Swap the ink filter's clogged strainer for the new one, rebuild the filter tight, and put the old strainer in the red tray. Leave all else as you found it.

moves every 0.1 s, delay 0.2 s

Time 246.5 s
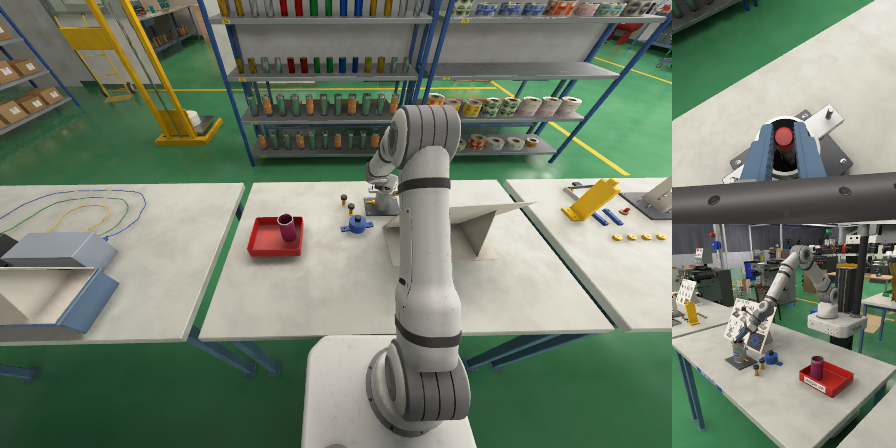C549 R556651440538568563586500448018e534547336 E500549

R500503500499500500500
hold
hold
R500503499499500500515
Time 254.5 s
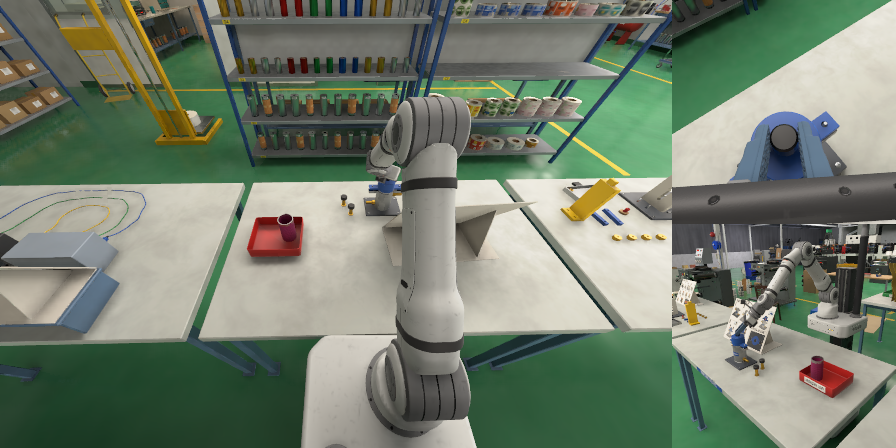C549 R556642440538568563585500448025e534543332 E500549

R500504499499500501516
R500504499499500501500
R500503500
hold
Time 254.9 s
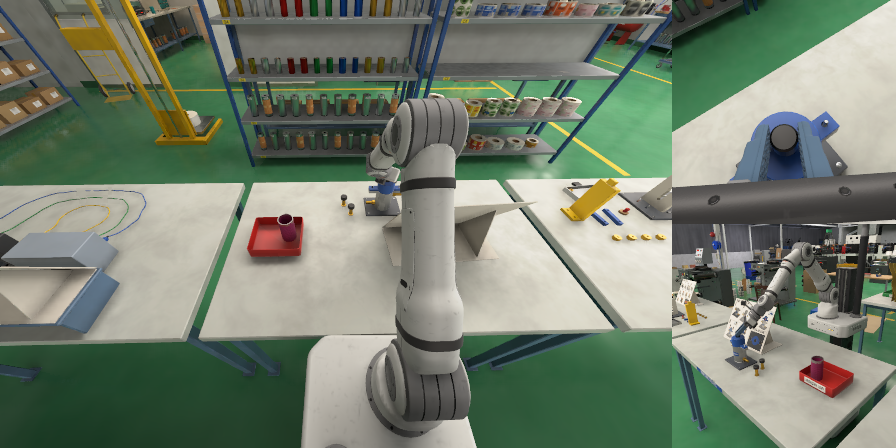C549 R556644439538568562586500448037e534544332 E500549

hold
hold
R500489500
R499478499
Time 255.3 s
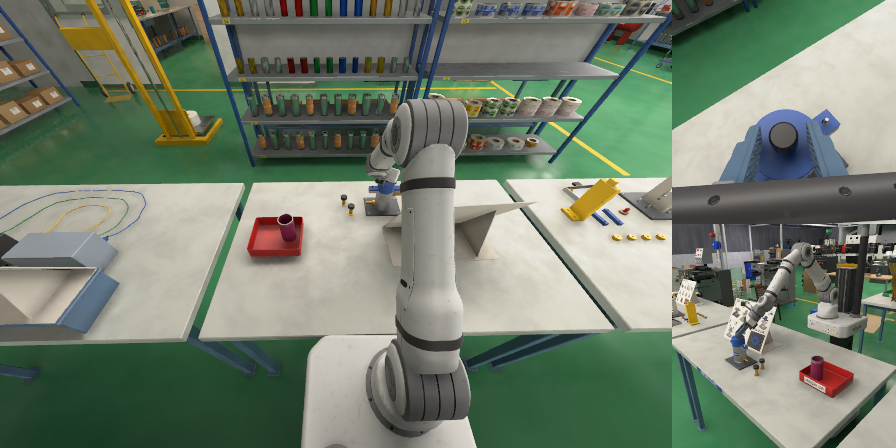C549 R556644440538568562586500448041e534544332 E500549

R493471497496500502500
R485471496491500505500
R474477493488500507500
R462486489486500508500
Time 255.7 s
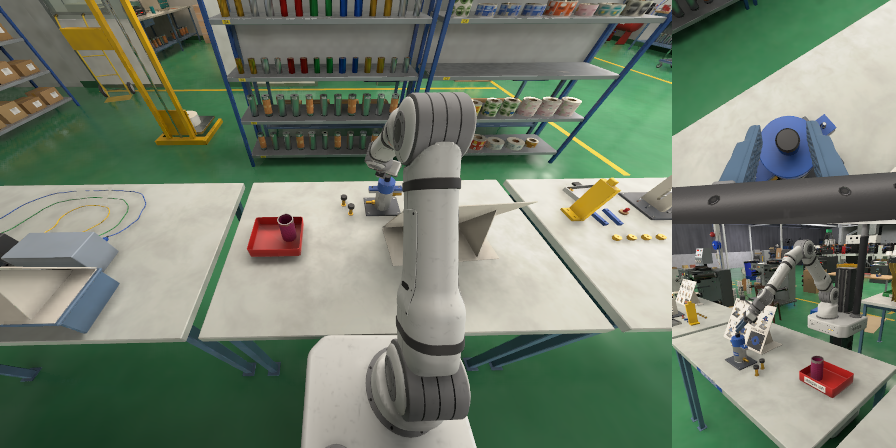C549 R553633439536573558585500448041e534539328 E500549

R454498487485499509500
R452510487485499509500
R458523487485500509500
R464533488484500509500
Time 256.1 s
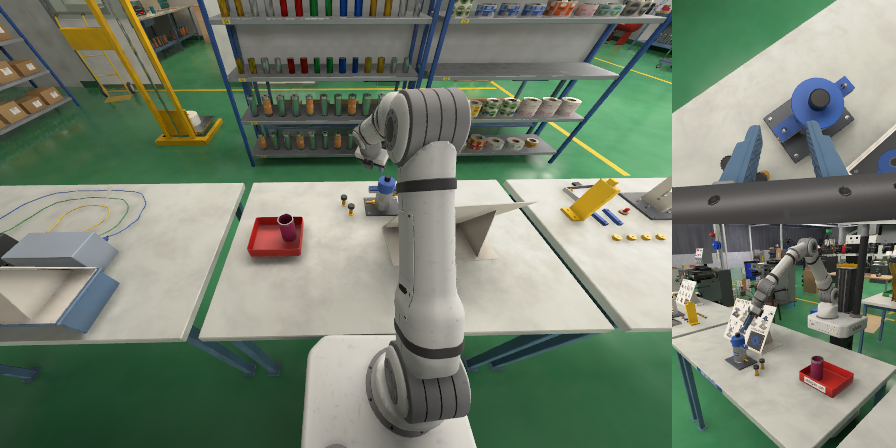C549 R532633433524589539586500449041e529539327 E500549

R470540490484499509500
R477544492485499509500
R483545492485500509500
R489545493486500509500
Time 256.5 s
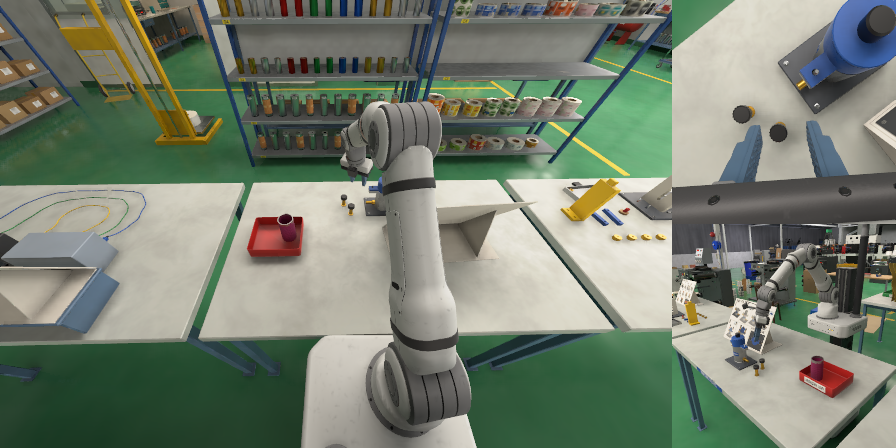C549 R521648429513597520586499449041e525548336 E500549

R493539495488500508500
R497530497490500506500
R499518498494500504500
hold
